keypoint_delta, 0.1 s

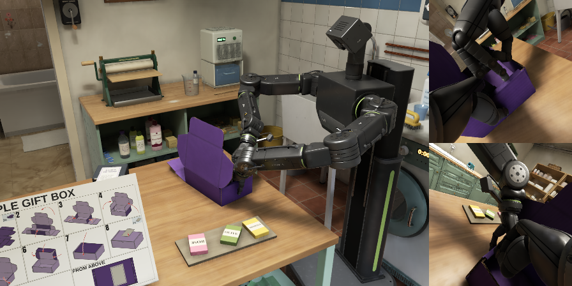R 96 680 1228, -1 95 -30, -48 -27 -84, 0, tips 18 37 68, 15 39 104, 5 37 62, -8 34 56, -19 32 50. L 66 732 1196, 6 100 4, 56 0 -83, 4, tips 13 -32 103, 18 -48 105, 4 -48 103, -10 -48 101, -23 -47 92. Base. Camera 765, -1 41 91, 100 3 0

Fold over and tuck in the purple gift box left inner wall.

R500515500501500502501500501t500500500i499504500m500500500r500500501l500500500 L499502500498499504503499496t501482493i499511495m500506497r500501500l501500500 B500500500
